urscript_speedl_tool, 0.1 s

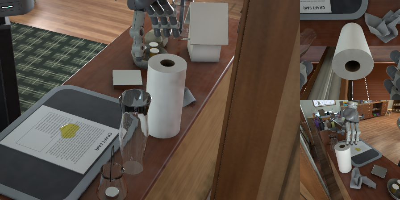R 43 626 1213, 23 97 -12, 47 0 88, 138, tips 0 -82 176, 30 80 178, 0 80 178, -30 80 178. Camera 916, 3 56 83, 100 -5 0

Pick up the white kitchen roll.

speedl(in_tool([-0.087, 0.024, 0.092, 0.00, 0.00, 0.00]), a=5)
rq_move(41)
set_thumb([0.000, -0.054, -0.020])
set_index([0.000, 0.005, -0.010])
set_middle([0.000, 0.005, -0.010])
set_ring([0.000, 0.005, -0.010])
